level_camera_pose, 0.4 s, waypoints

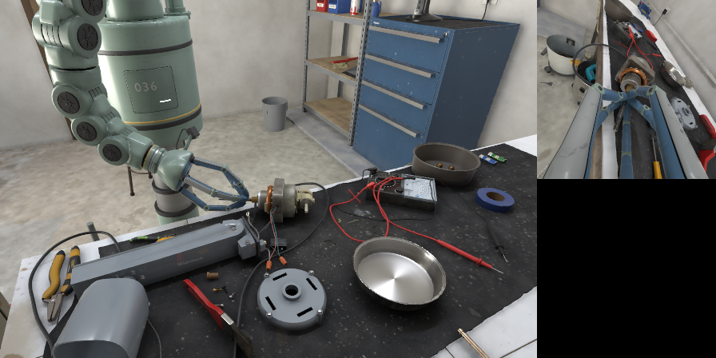R -67 424 597, 89 44 -9, -23 28 -93, 1, tips 0 -5 190, 5 -2 191, 3 4 190, -6 9 191, -9 -3 191. Camera 466, -1 53 85, 100 2 0
R483606399589544491477528407001t500500500i500500500m500500500r500500500l500500500

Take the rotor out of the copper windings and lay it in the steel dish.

R477604400589544491477527407051t500530483i457514471m475466474r527462472l542513474
